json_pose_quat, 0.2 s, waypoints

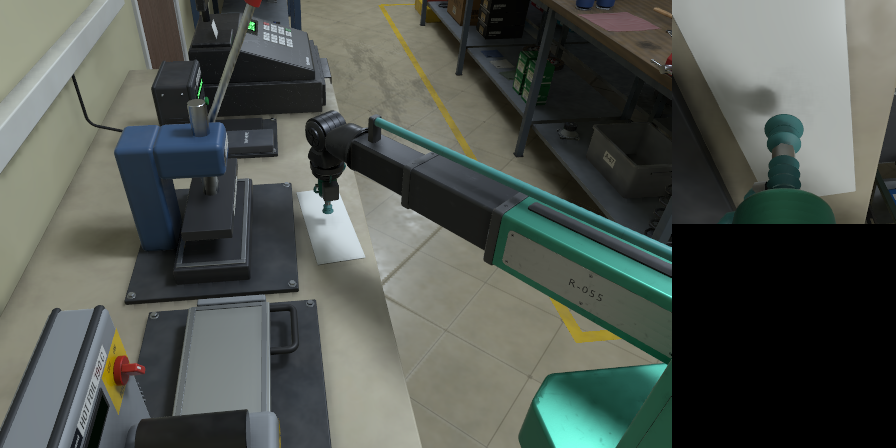R 656 432 34, 0 0 -100, 12 -99 1, 40. Camera -250 511 713, 78 -8 -62, -11 -99 0
{"arm": {"position": [0.656, 0.432, 0.034], "rotation": [0.003, 0.998, 0.059, 0.001], "gripper": 0.040}}

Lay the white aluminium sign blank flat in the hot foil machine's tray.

{"arm": {"position": [0.656, 0.432, 0.004], "rotation": [0.002, 0.998, 0.059, 0.001], "gripper": 0.000}}
